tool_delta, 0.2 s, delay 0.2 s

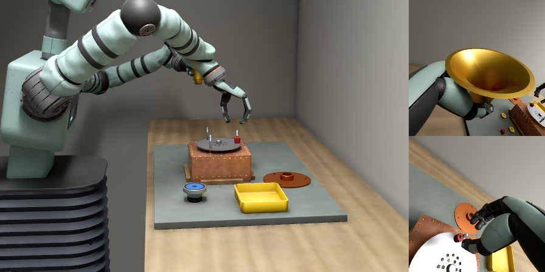R 81 352 1561, 0 100 0, 97 0 -26, 27, tips 12 20 104, 20 59 105, 5 59 105. L -23 285 1970, 9 31 -95, -100 0 -9, 28, tips 14 -18 104, 19 -58 105, 5 -59 105. Base. Camera 1363, 0 25 97, 100 1 0

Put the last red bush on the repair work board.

R493505513500500501501t500500500i500501500 L500500500500500500485t501487497i499506498m500507498 B500500500
